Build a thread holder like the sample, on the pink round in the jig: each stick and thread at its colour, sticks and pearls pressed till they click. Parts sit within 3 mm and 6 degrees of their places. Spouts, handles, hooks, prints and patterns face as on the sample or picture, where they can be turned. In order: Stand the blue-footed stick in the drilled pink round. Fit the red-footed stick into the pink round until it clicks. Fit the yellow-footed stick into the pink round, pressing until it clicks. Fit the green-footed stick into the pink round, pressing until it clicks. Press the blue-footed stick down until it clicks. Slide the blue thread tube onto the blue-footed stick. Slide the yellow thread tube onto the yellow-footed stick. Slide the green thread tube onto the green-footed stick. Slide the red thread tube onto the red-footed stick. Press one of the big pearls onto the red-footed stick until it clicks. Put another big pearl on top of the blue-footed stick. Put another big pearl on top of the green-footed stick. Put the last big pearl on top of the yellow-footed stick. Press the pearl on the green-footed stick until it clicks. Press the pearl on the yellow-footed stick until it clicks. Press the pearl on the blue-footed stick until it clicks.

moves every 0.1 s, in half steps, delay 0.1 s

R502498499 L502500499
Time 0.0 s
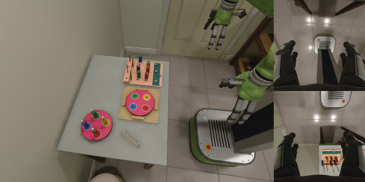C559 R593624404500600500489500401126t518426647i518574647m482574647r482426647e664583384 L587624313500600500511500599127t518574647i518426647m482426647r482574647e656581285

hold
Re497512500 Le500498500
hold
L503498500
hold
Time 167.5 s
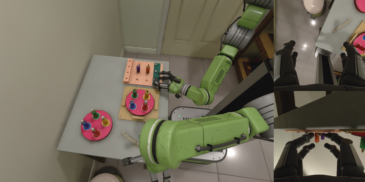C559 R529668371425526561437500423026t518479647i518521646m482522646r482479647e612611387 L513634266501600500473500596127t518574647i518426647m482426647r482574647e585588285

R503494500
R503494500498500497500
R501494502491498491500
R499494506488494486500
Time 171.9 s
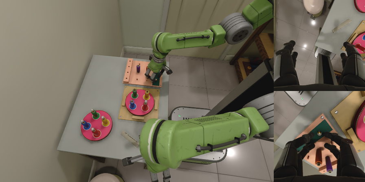C559 R524669376496600505427500431026t518479647i518521646m482522646r482479647e602600386 L513634266501600500473500596127t518574647i518426647m482426647r482574647e585588285

R500506500
R503504500
R503502500
hold
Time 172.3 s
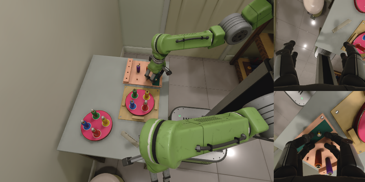C559 R524670376496600505428500431026t518479647i518521646m482522646r482479647e602600386 L513634266501600500473500596127t518574647i518426647m482426647r482574647e585588285

hold
Rt500506500i500495500m500495500r500505500
Rt500510500i500490500m500489500r500510500
Rt500503499i500495499m500496499r500505499
Rt500506498i500490497m500490497r500511497
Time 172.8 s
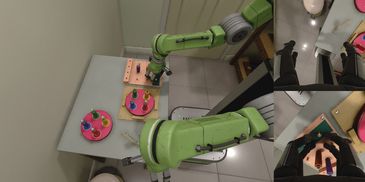C559 R524671376496600505428500431013t518486647i518515647m482516647r482484647e602600386 L513634266501600500473500596127t518574647i518426647m482426647r482574647e585588285

Rt500509497i500486495m500487495r500514495
Rt500510497
hold
Ri500488495
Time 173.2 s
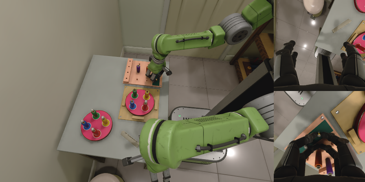C559 R524671376496600505428500431008t518487646i518512646m482507643r482494644e602600386 L513634266501600500473500596127t518574647i518426647m482426647r482574647e585588285

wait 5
R501496502
R501494502
R503494500501500502500
R503492498509498509500
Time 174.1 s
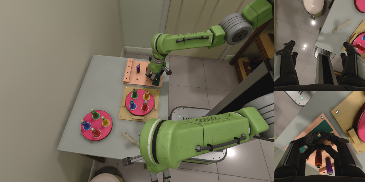C559 R524670376496600505428500431008t518488646i518512646m482507643r482494644e602600386 L513634266501600500473500596127t518574647i518426647m482426647r482574647e585588285

R505490497516498516500
R505490497519496521500
R505490497522496524500
R507490495525496524500
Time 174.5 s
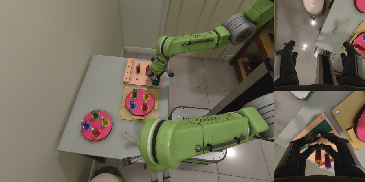C559 R524668376486598514429500430008t518488646i518512646m482507643r482494644e607601387 L513634266501600500473500596127t518574647i518426647m482426647r482574647e585588285

R507492495526494526500
R507490495525494529500
R507490495525494529500
R508492494525494529500
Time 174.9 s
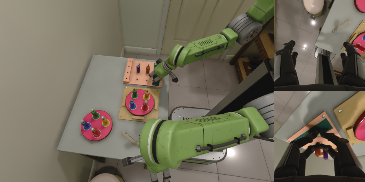C559 R524666375465588533432500427008t518488646i518512646m482507643r482494644e615602390 L513634266501600500473500596127t518574647i518426647m482426647r482574647e585588285

R508492494525494529500
R511494495526496530500
R510496493526496530500
R510496493524494530500
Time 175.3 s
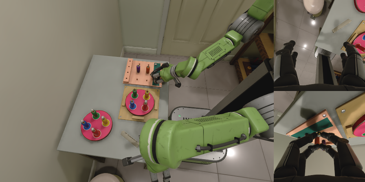C559 R525664374449573545434500425008t518488646i518512646m482507643r482494644e618603392 L513634266501600500473500596127t518574647i518426647m482426647r482574647e585588285

R511498492524494530500
R513502494524494530500
R513504494522496528500
R513504494521496527500
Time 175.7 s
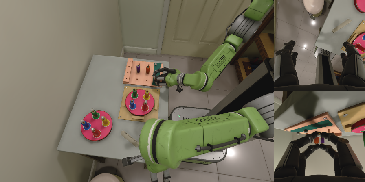C559 R527663373433551554438500422008t518488646i518512646m482507643r482494644e617605393 L513634266501600500473500596127t518574647i518426647m482426647r482574647e585588285

R510504493521496527500
R510504493519494526500
R509502496516496523500
R506502498509498513500
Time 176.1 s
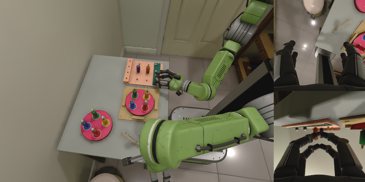C559 R528664371423528557440500420008t518488646i518512646m482507643r482494644e614608391 L513634266501600500473500596127t518574647i518426647m482426647r482574647e585588285

hold
R503500500
hold
hold
R503506500502500503500
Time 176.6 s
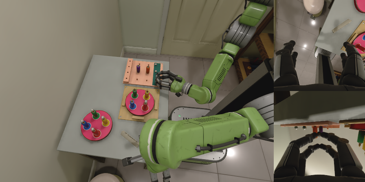C559 R529664371421521558441500419008t518488646i518512646m482507643r482494644e613609389 L513634266501600500473500596127t518574647i518426647m482426647r482574647e585588285

R503514500506500505500
R503516500507500507500
R503514500505500507500
R503512500
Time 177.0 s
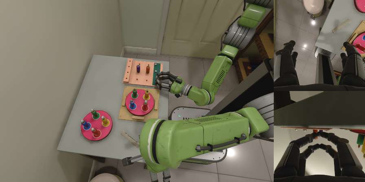C559 R529666371420516558441501419008t518488646i518512646m482507643r482494644e612610387 L513634266501600500473500596127t518574647i518426647m482426647r482574647e585588285

R503508500
hold
hold
hold
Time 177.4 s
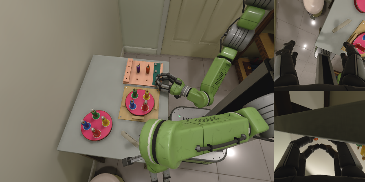C559 R529668371420515558441500419008t518488646i518512646m482507643r482494644e611610385 L513634266501600500473500596127t518574647i518426647m482426647r482574647e585588285

Rt500504499i500494498m500497499r500503499
Rt500501500i500499500m500499500r500501500
Rt500499500i500501500m500501500r500499500
Rt500499500i500502500m500502500r500498500
Rt500498500i500502500m500502500r500498500
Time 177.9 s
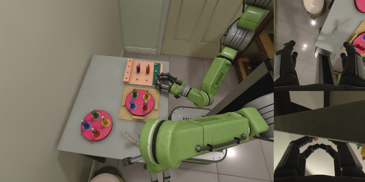C559 R529668371420515558441500419011t518486647i518513646m482508644r482493644e611610385 L513634266501600500473500596127t518574647i518426647m482426647r482574647e585588285

Rt500497500i500503500m500503500r500497500
Rt500495500i500505500m500508501r500491501
Ri500505500m500509502r500490502
Rt500497500m500508502r500491502
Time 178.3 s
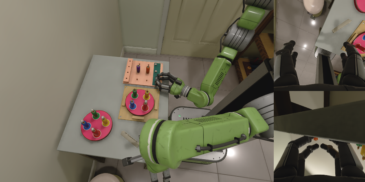C559 R529668371420515558441500419019t518482647i518517646m482513644r482487645e611610385 L513634266501600500473500596127t518574647i518426647m482426647r482574647e585588285

Rm500505502
Ri500501500m500503501r500497501
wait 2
Rr500499500
hold
